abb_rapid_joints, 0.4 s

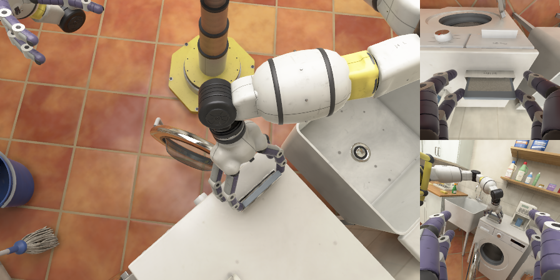R joints 25 25 22 129 -71 89 -129, 520 -275 1170, 23 97 -7, 93 -20 32, 202, tips 29 -117 235, 29 116 235, -29 116 235, -29 -116 235. L joints 109 29 -109 102 -102 96 -145, 764 297 925, 31 44 -85, -82 58 0, 177, tips 29 101 235, 29 -101 235, -29 -85 238, -29 85 238. Torso joints 547. Camera 898 186 1817, -24 -5 -97, -24 97 1
T_ROB_R: MoveAbsJ [25.5,24.5,22.0,128.9,-71.3,89.3,-128.8], vmax, fine, tool0;
T_ROB_R: g_MoveTo 201.7;
T_ROB_R: Set_thumb [29.5,-116.6,234.6];
T_ROB_R: Set_index [29.5,116.4,234.7];
T_ROB_R: Set_middle [-29.5,116.4,234.7];
T_ROB_R: Set_ring [-29.5,-116.4,234.7];
T_ROB_L: MoveAbsJ [109.2,28.6,-109.3,102.1,-101.6,95.9,-144.7], vmax, fine, tool0;
T_ROB_L: g_MoveTo 176.9;
T_ROB_L: Set_thumb [29.5,101.4,234.9];
T_ROB_L: Set_index [29.5,-101.0,235.2];
T_ROB_L: Set_middle [-29.5,-84.9,238.0];
T_ROB_L: Set_ring [-29.5,84.8,237.9];
Set_torso [546.8];

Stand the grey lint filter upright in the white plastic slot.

T_ROB_L: MoveAbsJ [108.9,28.8,-109.3,101.9,-101.5,95.5,-145.0], vmax, fine, tool0;
T_ROB_L: g_MoveTo 185.6;
T_ROB_L: Set_thumb [29.5,105.6,234.7];
T_ROB_L: Set_index [29.5,-105.7,234.9];
T_ROB_L: Set_middle [-29.5,-77.6,241.5];
T_ROB_L: Set_ring [-29.5,77.7,241.8];
